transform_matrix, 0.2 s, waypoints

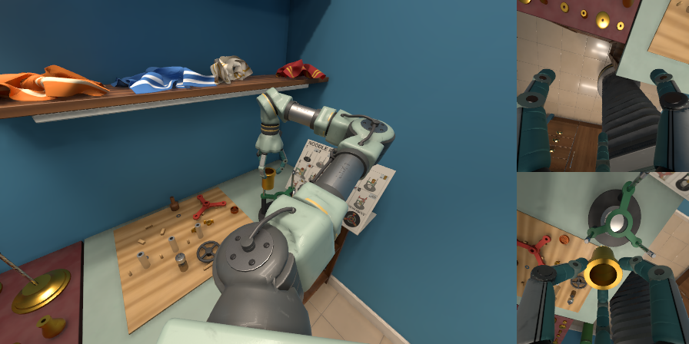R 54 -662 278, 0 0 -100, -64 77 0, 52, tips 0 -33 146, 30 17 146, -30 17 146. L 451 -29 325, 0 0 -100, 0 -100 0, 142, tips 0 82 147, 71 -41 147, -71 -41 147. Base. Head -84 32. Camera 33 -93 632, 9 -84 -53, -99 -10 0
right matrix: -0.768 -0.641 0.002 0.054 -0.641 0.768 0.002 -0.662 -0.003 0.001 -1.000 0.278; gripper: 0.052; thumb: 0.000 -0.033 0.146; index: 0.030 0.017 0.146; middle: -0.030 0.017 0.146
left matrix: 1.000 0.001 -0.003 0.451 0.001 -1.000 0.002 -0.029 -0.003 -0.002 -1.000 0.325; gripper: 0.142; thumb: 0.000 0.082 0.147; index: 0.071 -0.041 0.147; middle: -0.071 -0.041 0.147
base: 0.000 0.000 0.000
head: -1.466 0.560

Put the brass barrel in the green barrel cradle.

right matrix: -0.768 -0.640 -0.002 0.018 -0.640 0.768 0.002 -0.682 0.000 0.002 -1.000 0.308; gripper: 0.037; thumb: 0.000 -0.019 0.142; index: 0.012 0.007 0.139; middle: -0.012 0.007 0.139
left matrix: 1.000 0.001 -0.003 0.451 0.001 -1.000 0.001 -0.029 -0.003 -0.001 -1.000 0.325
